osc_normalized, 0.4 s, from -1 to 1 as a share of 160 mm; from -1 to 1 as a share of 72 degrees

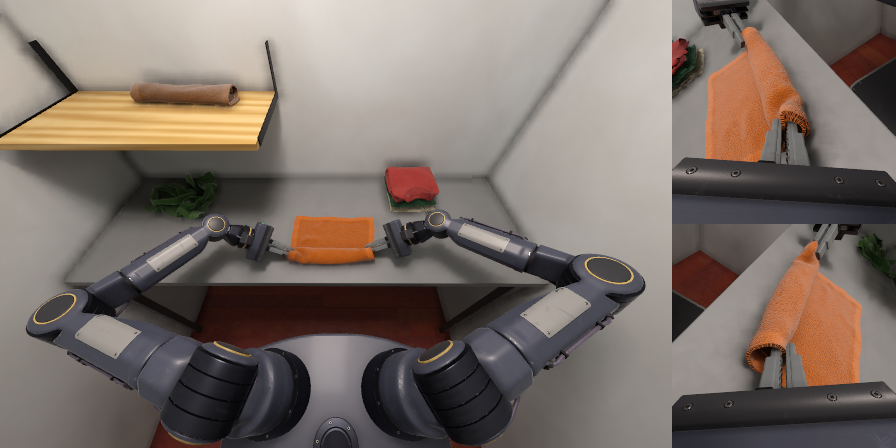R 439 -112 836, 0 82 -57, 79 35 51, 4. L 426 155 839, 0 -83 -56, -77 35 -53, 5. Base. Head 0 52. Camera 48 0 1468, 61 0 -79, 0 -100 0

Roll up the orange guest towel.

[-0.012, -0.024, 0.078, 0.069, 0.225, -0.135, 1.00, -0.005, 0.011, 0.063, -0.062, 0.239, 0.143, 1.00, 0.000, 0.000, 0.000, 0.000, 0.000]
